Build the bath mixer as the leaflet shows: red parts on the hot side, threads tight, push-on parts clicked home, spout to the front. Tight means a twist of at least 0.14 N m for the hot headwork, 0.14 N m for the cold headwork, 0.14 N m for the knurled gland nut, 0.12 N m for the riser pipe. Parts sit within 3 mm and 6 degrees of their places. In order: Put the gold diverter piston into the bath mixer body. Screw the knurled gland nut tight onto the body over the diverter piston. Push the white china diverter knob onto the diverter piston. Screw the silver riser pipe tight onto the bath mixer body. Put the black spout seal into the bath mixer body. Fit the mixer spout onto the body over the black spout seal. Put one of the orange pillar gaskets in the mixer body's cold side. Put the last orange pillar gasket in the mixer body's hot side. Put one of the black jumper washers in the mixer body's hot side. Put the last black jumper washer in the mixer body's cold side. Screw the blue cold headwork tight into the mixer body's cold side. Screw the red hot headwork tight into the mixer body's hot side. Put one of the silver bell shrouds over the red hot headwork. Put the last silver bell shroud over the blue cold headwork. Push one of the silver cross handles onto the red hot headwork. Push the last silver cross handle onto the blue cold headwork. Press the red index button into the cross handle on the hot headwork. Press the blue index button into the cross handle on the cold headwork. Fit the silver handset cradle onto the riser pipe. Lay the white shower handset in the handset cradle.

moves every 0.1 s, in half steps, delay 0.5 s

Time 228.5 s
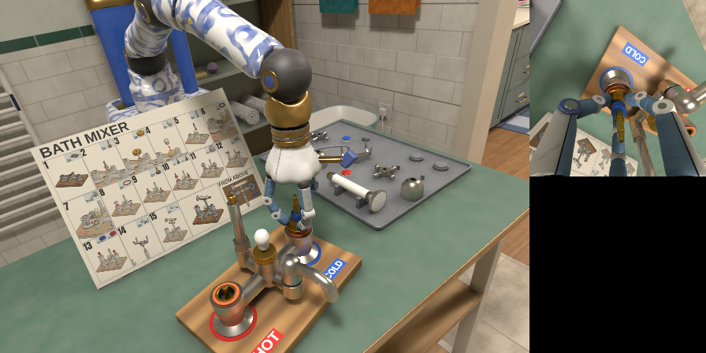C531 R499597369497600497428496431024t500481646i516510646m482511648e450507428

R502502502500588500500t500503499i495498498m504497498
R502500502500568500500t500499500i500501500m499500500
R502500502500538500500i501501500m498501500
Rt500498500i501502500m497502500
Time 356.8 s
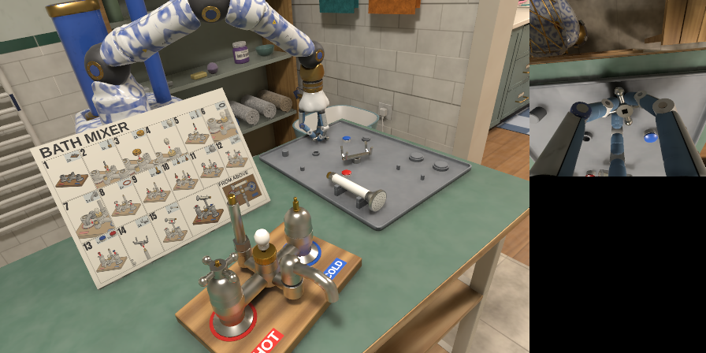C531 R524619498499600500600501499015t500494645i517509646m481510646e466511463

hold
hold
hold
hold
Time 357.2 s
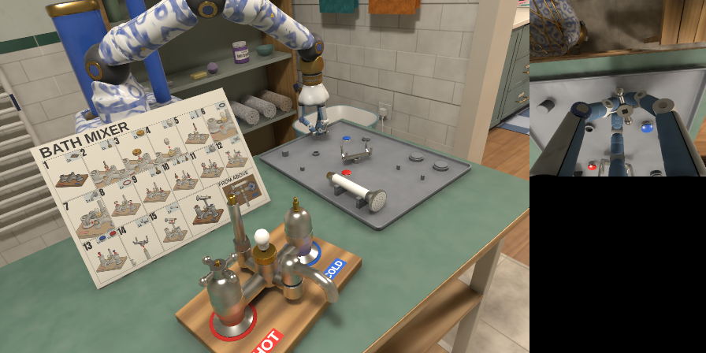C531 R524613498499600500600501499015t500494645i517509646m482510646e465509462

R492490473
R486482444
R482472414500498498500
R479468400
R477466390500500498500
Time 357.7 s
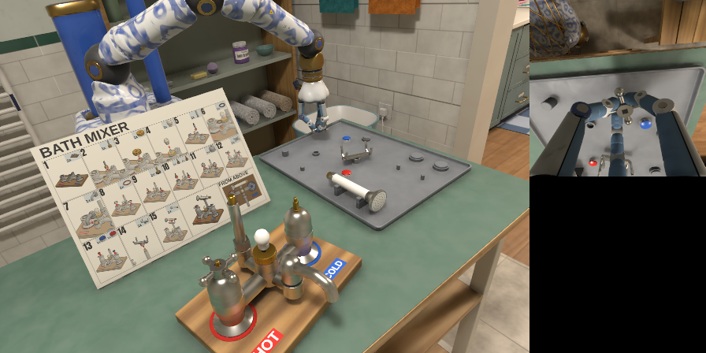C531 R524612498499600500600501499015t500494645i517509646m482509646e465507462

R477468390e452474436
R477468390e452480438
R475468391500500500500
R477466390500500498500
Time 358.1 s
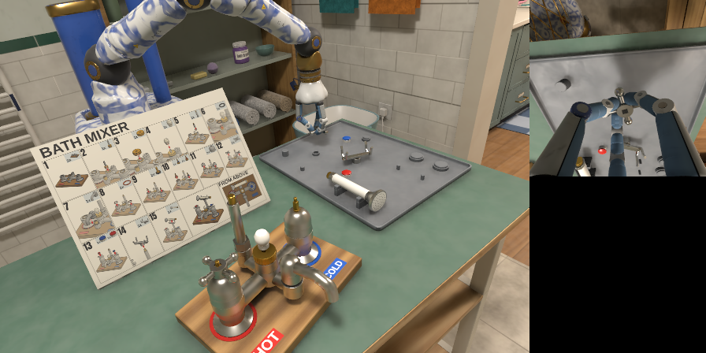C531 R521607484500600500600500500015t500494645i517509646m482509646e460503455

R477466390500498498500
R477466390
R475468389
R477468390500500498500
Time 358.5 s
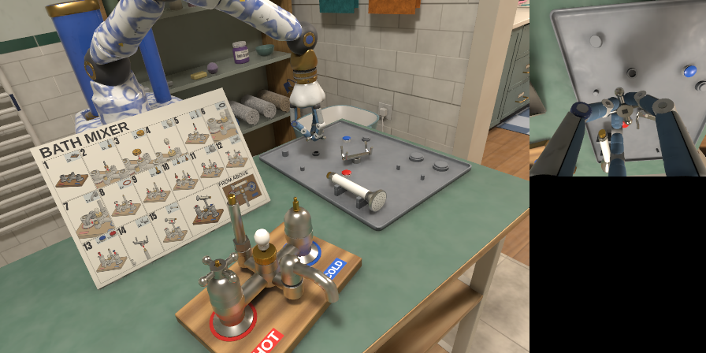C531 R516600460502600500600498500015t500494645i517509646m482509646e450497442

R478466392e457502462
R477466390500500498500t500506497i487494493e460506463
R475468389e464508467
R476468393498500498500e470510472
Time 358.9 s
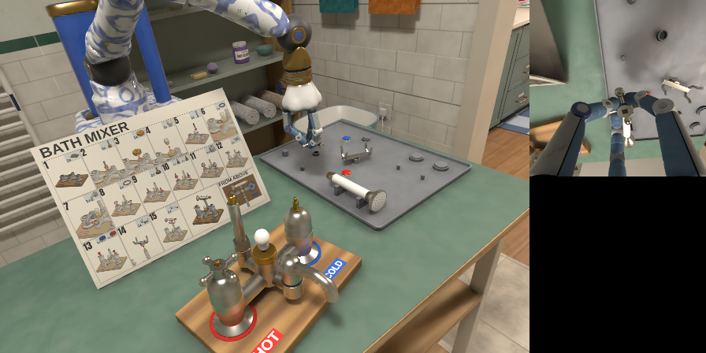C531 R511593436503600501600497500015t500494645i517509646m481509646e439493432

R477468390498500498500
R477468390
R477468390500498498500
R475470391
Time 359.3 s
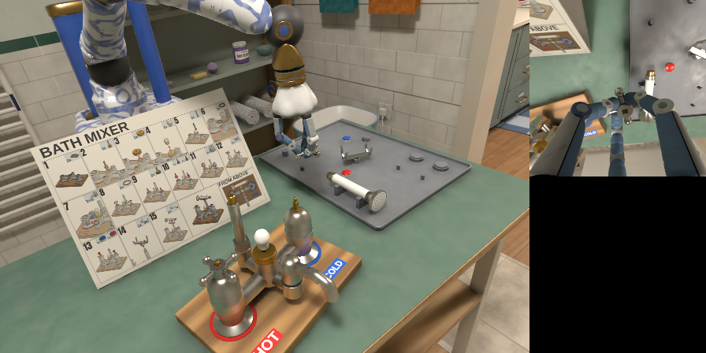C531 R506586412504600501600496501015t500494645i517509646m481509646e430493423

R477480399498500498500
R485502426498500498500m514494493
R491520459
R497518484
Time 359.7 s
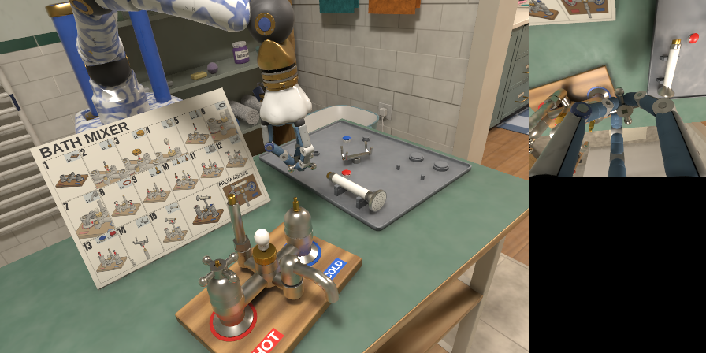C531 R501579389506600501600494501015t500494645i517509646m481509646e424496417

hold
hold
R500498500
hold
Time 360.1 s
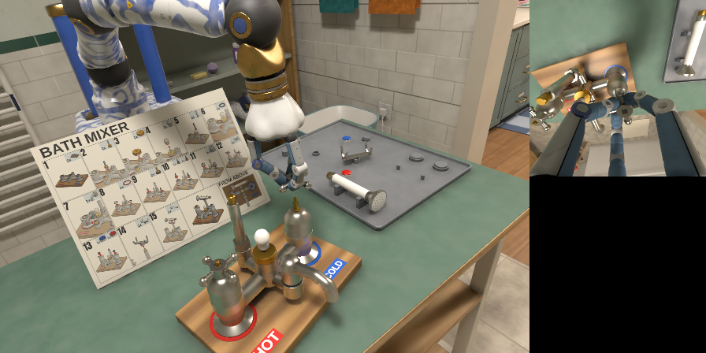C531 R497577370507600501600493502015t500494645i517509646m481509646e424504413

R500504500
R502508500498500498500
R502510500
R500510500
R498512500
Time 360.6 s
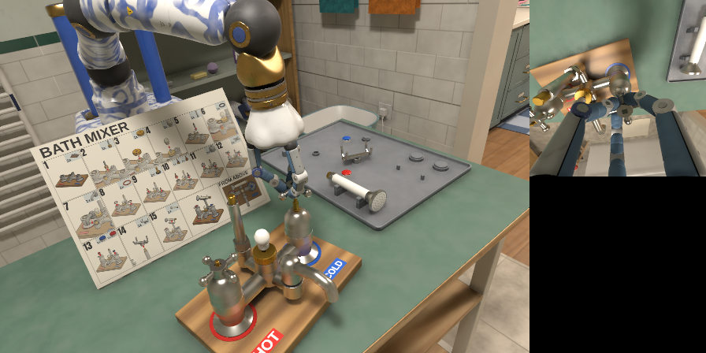C531 R496579369507600501600493502015t500494645i517509646m481509646e424505412

R498512500
R500514500
R500516500
R500520500
